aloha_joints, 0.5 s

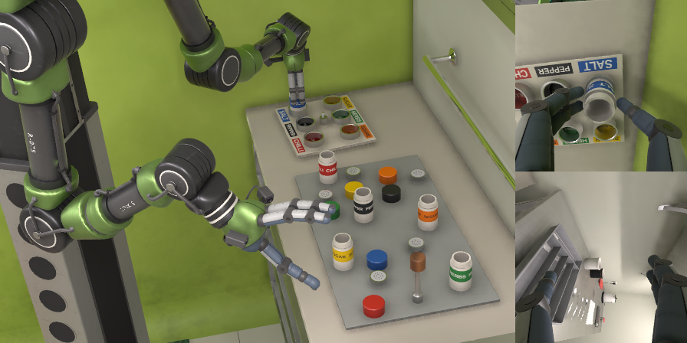R joints 9 -15 142 4 -88 -4, 532 -257 404, 98 -6 -20, 20 -2 98, 126, tips 0 -75 146, 12 74 147, -12 74 147. L joints 75 14 72 -25 -54 -137, 190 751 70, 1 -1 -100, -32 95 -1, 45, tips 0 31 144, 12 -32 146, -12 -32 146. Torso joints 753. Base. Camera 836 -1210 1246, -31 76 -57, 95 31 -10
[1.314, 0.253, 1.249, -0.436, -0.940, -2.395, 0.36, 0.000, 0.031, 0.144, 0.012, -0.032, 0.146, -0.012, -0.032, 0.146, 0.161, -0.264, 2.470, 0.071, -1.532, -0.067, 1.00, 0.000, -0.075, 0.146, 0.012, 0.074, 0.147, -0.012, 0.074, 0.147, 0.753, 0.000, 0.000, 0.000]

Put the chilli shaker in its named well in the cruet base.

[1.302, 0.218, 1.436, -0.419, -1.075, -2.440, 0.43, 0.000, 0.037, 0.145, 0.012, -0.036, 0.146, -0.012, -0.035, 0.146, 0.162, -0.265, 2.471, 0.072, -1.531, -0.067, 1.00, 0.000, -0.075, 0.146, 0.012, 0.074, 0.147, -0.012, 0.074, 0.147, 0.753, 0.000, 0.000, 0.000]
